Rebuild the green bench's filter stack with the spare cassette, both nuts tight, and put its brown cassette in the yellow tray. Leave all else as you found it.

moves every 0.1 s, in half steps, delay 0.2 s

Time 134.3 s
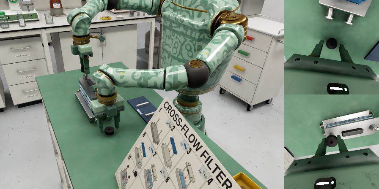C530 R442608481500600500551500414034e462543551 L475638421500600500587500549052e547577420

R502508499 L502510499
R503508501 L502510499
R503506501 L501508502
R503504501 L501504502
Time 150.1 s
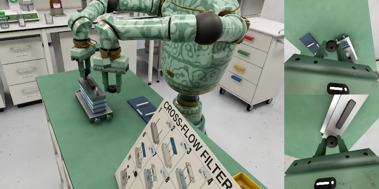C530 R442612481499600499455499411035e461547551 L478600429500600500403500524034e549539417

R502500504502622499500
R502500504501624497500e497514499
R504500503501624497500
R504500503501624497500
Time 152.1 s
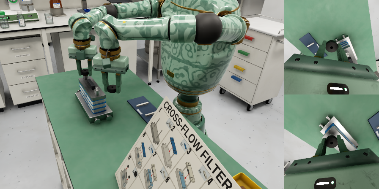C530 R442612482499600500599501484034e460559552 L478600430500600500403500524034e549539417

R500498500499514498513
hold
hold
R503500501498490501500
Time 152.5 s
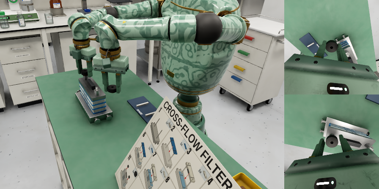C530 R441612482500600501585500447048e461562551 L478600430500600500403500524034e549539417

R503500501498450501500
R501498502500406500500
R500498500500380500500
R502498499498374501500
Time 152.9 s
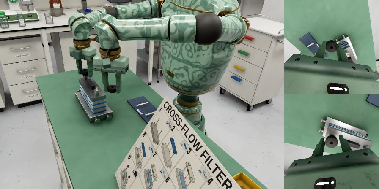C530 R442612481500600500591500459047e461562552 L478600430500600500403500524034e549539417

R503498501498376501500
R501498502498376501500
R501500502498378501500
R501500502498376501500
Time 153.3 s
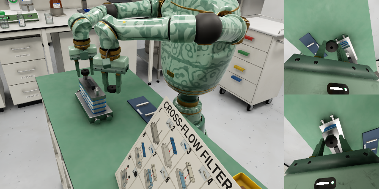C530 R442612481500600500590500544047e460557552 L478600430500600500403500524034e549539417

R500498500498376501500
R500498500498378501500
R502498499498376501500
R503500501498376501500
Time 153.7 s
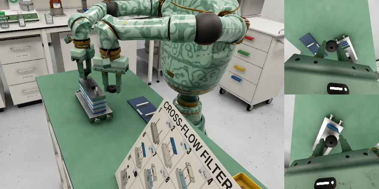C530 R442612482500600500523500597047e460554552 L478600430500600500403500524034e549539417

R501498502498374501500
R501498502498376501500
R501498502498376501500
R502498499498376501500
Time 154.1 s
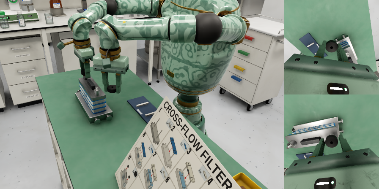C530 R442612481500600500438500579047e461551552 L478600430500600500403500524034e549539417

R502498499498374501500
R501500502498376501500
R501500502498376501500
R501498502498376501500
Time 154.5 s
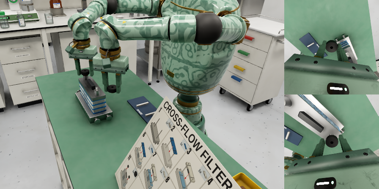C530 R442612481500600500400500501047e461549551 L478600430500600500403500524034e549539417

R500498500498376501500
R500500500500378500500
R502500499500378500500
R503498501498374501500
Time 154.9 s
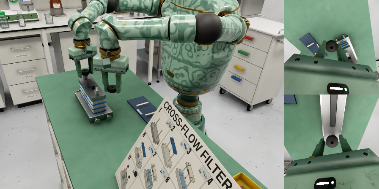C530 R442612482500600500437500423047e461547551 L478600430500600500403500524034e549539417

R501498502498376501500
R501498502498384501500
R501500502500424500500
hold
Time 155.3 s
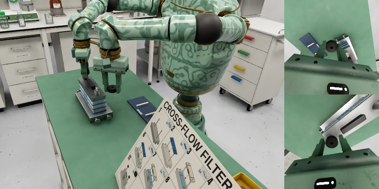C530 R442612481500600500520500402047e462545551 L478600430500600500403500524034e549539417

R500498500500496500500
hold
R502498499500500500477
hold
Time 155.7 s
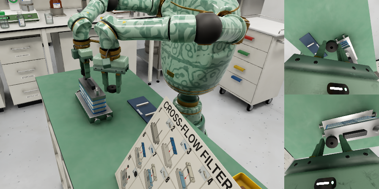C530 R442612482500600500551500414047e462545550 L478600430500600500403500524034e549539417

hold
hold
R501500502500508500500
R501500502500550500500
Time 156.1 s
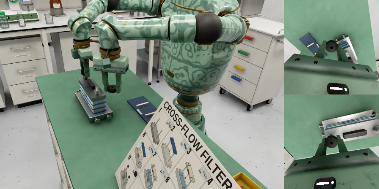C530 R442612481500600500551500414033e462545550 L478600430500600500403500524034e549539417

R501500502500594500500e495512504
R501500502502618499500
R501500502502624499500
R501500502502624499500
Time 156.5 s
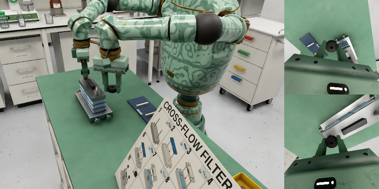C530 R442612481500600500510500400033e462546551 L478600429500600500403500524034e549539417

R501500502502624499500
R502500504502622499500
R502500504504622498500
R502500504503622496500
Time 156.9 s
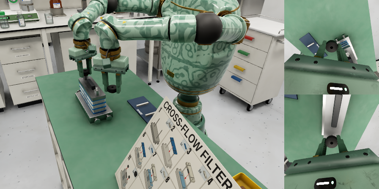C530 R442612481499600499429499430033e461547551 L478600429500600500403500524034e549539417

R502498504503622496500
R504498503503624496500
R504498503503622496500e500514500
R504498503501624497500
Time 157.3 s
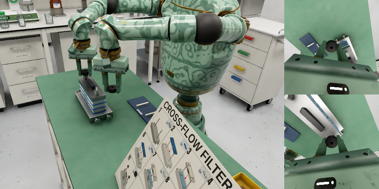C530 R441612481499600499400499510033e461549551 L478600429500600500403500524034e549539417

R504498503501622497500
R504498503501624497500
R504498503500624496500
R504498503500622496500
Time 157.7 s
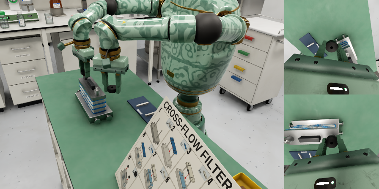C530 R441612481498600500445499583033e461551552 L478600429500600500403500524034e549539417

R504498503500622496500
R504498503499622498500e498520505
R503498501499624498500
R503498501499624498500
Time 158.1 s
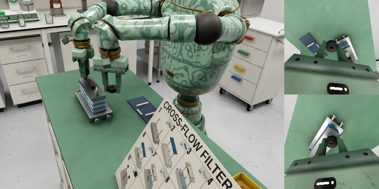C530 R441612481499600500529500596033e460553552 L478600429500600500403500524034e549539417

R503498501499622498500
R503498501499622498500
R503498501499624498500
R503498501499622498500
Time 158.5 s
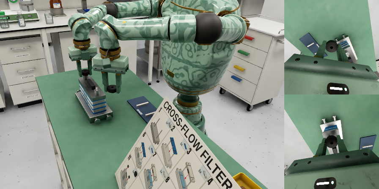C530 R441612482499600500593501538033e460557552 L478600430500600500403500524034e549539417

R502498499499616498500
R502498499499582498500
R500498500499542498515
hold
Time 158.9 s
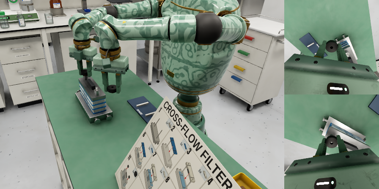C530 R442612482499600500590501457033e461560552 L478600430500600500403500524034e549539417

hold
R503500501499500498500
R503498501500492500500
R503498501500450500500
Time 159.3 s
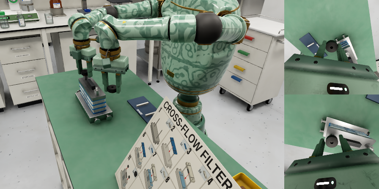C530 R441612481500600500585500447048e461561552 L478600430500600500403500524034e549539417

R503498501500404500500
R501500502498380501500
R500500500498376501500
R500498500498376501500
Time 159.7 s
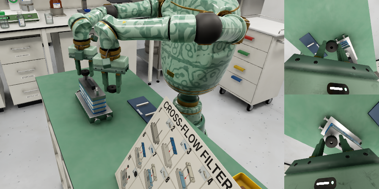C530 R442612481500600500599500489048e461559552 L478600430500600500403500524034e549539417

R500498500500376500500e502490499
R501500502500376500500
R503498501498374501500
R503498501498376501500
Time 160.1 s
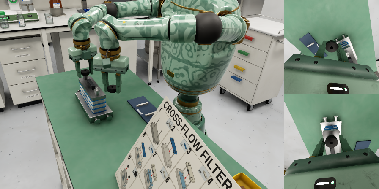C530 R442612482500600500571500570048e460556552 L478600430500600500403500524034e549539417

R503498501498376501500
R500498500498376501500
R500498500498376501500
R501500502498376501500
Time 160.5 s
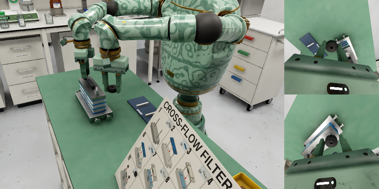C530 R442612481500600500489500599048e460553552 L478600430500600500403500524034e549539417

R501498502498376501500
R501498502498376501500
R502498499498376501500
R502498499498374501500
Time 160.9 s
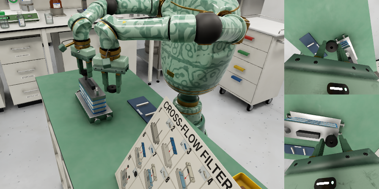C530 R442612482500600500416500554048e461551552 L478600430500600500403500524034e549539417

R500500500498378501500
R501500502500376500500
R501498502500378500500
R500498500498374501500
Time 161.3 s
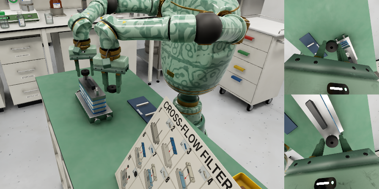C530 R442612481500600500405500469048e461548551 L478600430500600500403500524034e549539417

R501500502498374501500
R501500502498376501500
R501498502500378500500
R502498499500376500500
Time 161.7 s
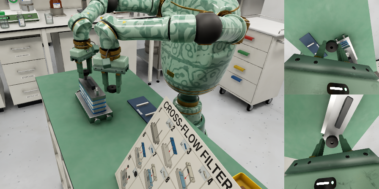C530 R442612482500600500465500406048e461546551 L478600430500600500403500524034e549539417

R502498499500384500500
R501500502498426501500
R501498502500470500500
hold
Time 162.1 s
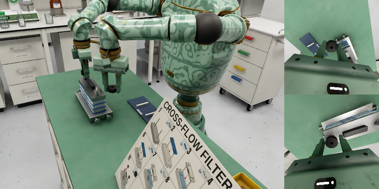C530 R442612481500600500546500411048e462545550 L478600430500600500403500524034e549539417

hold
R502500499500502500460
R502500499500500500460
R501500502500500500460
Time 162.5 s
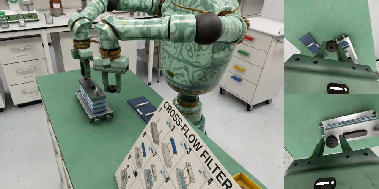C530 R442612482500600500551500414048e462545550 L478600430500600500403500524034e549539417

R503500501500500500490
R503500501500508500490
R503500501500546500490
R503500501500586500500e495514504
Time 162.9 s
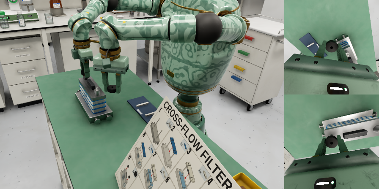C530 R442612481500600500551501414035e462545550 L478600430500600500403500524034e549539417

R501500502500606500500
R501500502500612500500
R501500502502614499500
R501500502502614499500
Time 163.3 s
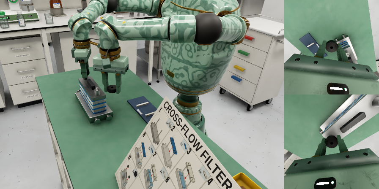C530 R442612481500600500493500400035e461547551 L478600430500600500403500524034e549539417

R501500502502612499500
R502500504502612499500
R502500504501612497500
R502500504501612497500
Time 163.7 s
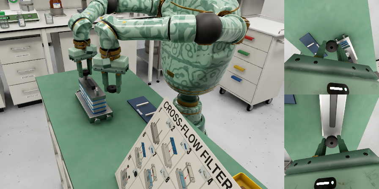C530 R442612481499600499422499437035e461548551 L478600430500600500403500524034e549539417

R502500504503614496500
R504498503503614496500
R504498503501614497500
R504498503501614497500
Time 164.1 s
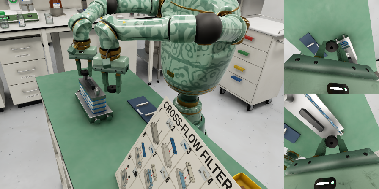C530 R441612481499600500401499512035e461549551 L478600429500600500403500524034e549539417

R504498503501614497500
R504498503501614497500
R504498503501614497500
R504498503501614497500e499518503
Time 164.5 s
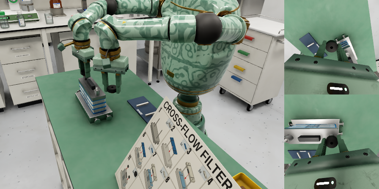C530 R441612481499600500441499581035e461551551 L478600429500600500403500524034e549539417

R505498502501616497500
R505498502499610498500
R505498502499590498500
R503498501499566498500
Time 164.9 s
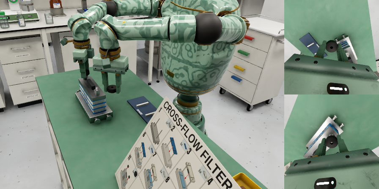C530 R441613481500600500518500598035e460554552 L478600430500600500403500524034e549539417

R501498502502542499500
R501498502502528499500
R503498501500520500500
R503498501500518500500
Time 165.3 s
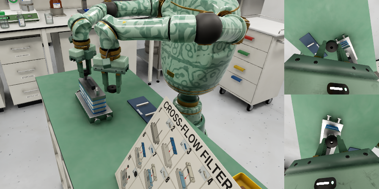C530 R442613481500600500557500582033e460555552 L478600430500600500403500524034e549539417

R501498502500518500490
R501498502500520500500
R501498502500520500500
R501498502500518500500
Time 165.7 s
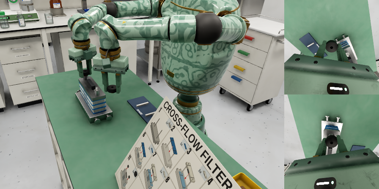C530 R442613481500600500567500574033e460556552 L478600430500600500403500524034e549539417

R501498502500518500500
R501498502500520500500
R501498502502520499500
R501498502502522499500
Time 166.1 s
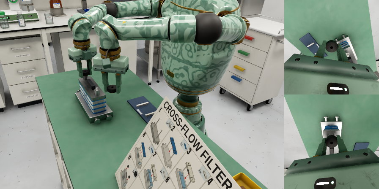C530 R442613481500600500576500565033e460556552 L478600429500600500403500524034e549539417

R501498502502534499500
R501498502502548499500
R501498502502554499500
R501498502502554499500
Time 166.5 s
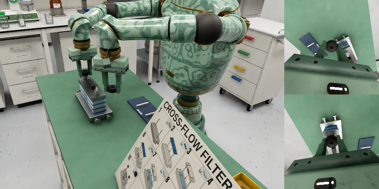C530 R442613481500600499587501549033e460557552 L478600430500600500403500524034e549539417

R501498502502554499500
R501498502502556499500
R501498502502556499500
R501498502501556497500
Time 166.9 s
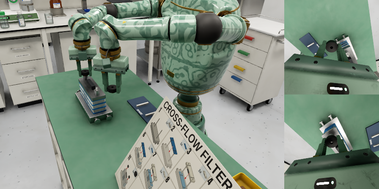C530 R442613481499600500599501513033e460558552 L478600430500600500403500524034e549539417

R501498502501556497500
R500498500500490500500
R500500500499466503490
R500500500499480503490
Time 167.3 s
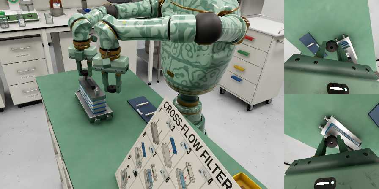C530 R442613481500600500598500479035e461559552 L478600430500600500403500524034e549539417

R501500502500500500490
R501500502500500500490
R501500502500500500521
hold
hold
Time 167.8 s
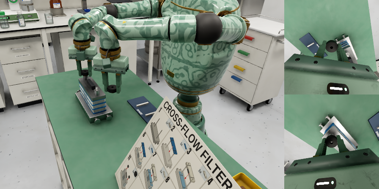C530 R442613481499600500600501496033e460559552 L478600430500600500403500524034e549539417

hold
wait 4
R502490499
R502468499
R505448506 L496500506500496500500
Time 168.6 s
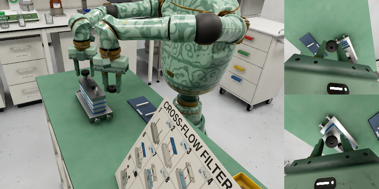C530 R442613481499600500600501496054e460559552 L478600430500600500403500524034e549539417

R512438521502494499500 L482502522500480500500
R523444544501486497500 L462504542498464501500
R537460573499476498500 L444508560498448501500
R551476598500470500500 L437508567498440501500
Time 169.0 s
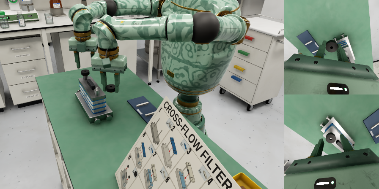C530 R443602484499600500600501499054e460553554 L476601432501600500401500514034e547539418

R558482608502466499500 L440508566498442501500
R559482607502464499500 L450508554499452503500
R561484606502464499500 L470514534499470503500
R561484606502464499500 L485516516499484503500
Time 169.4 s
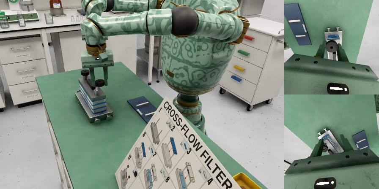C530 R453597503499600499598501520054e454550573 L463602445501600500403501475034e534538430

R558486603502466499500 L496510506
R553486594503468496500
R542488575503476496500
R532492553502482499500
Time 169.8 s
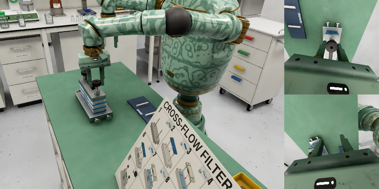C530 R465594524499600499590501543054e454549593 L460605449500600500407500464034e530539435

R517496527
R507498510502496499500
hold
hold
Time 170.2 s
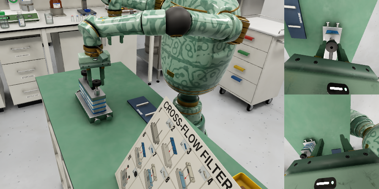C530 R470592533499600499585501553054e456548604 L460605449500600500406500465034e530539435

L502500499
L502504499
L502508499502500499500
L500510500
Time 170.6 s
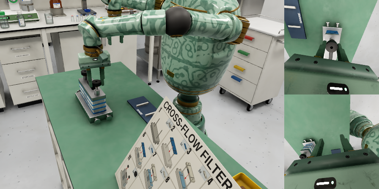C530 R470592533500600500585500553054e456548604 L460605448500600500406500465034e530539435

L500512500
L503512501
L503512501
L503512501
